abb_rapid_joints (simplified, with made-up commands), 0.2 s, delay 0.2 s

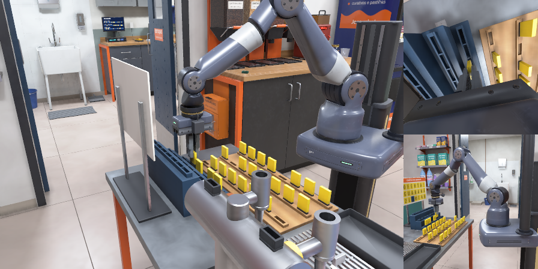R joints 28 49 74 0 57 -103, 521 -244 888, 0 0 -100, -96 26 0, 7. Torso joints 501. Base. Camera 1112 414 1281, -65 -68 -35, -72 69 -1
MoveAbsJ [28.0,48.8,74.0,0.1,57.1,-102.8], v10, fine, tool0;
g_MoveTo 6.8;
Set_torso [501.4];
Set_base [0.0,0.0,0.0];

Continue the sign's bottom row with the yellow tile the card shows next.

MoveAbsJ [28.0,50.0,74.8,0.1,54.8,-102.8], v50, fine, tool0;
g_MoveTo 0.0;
Set_base [0.1,-0.1,0.0];
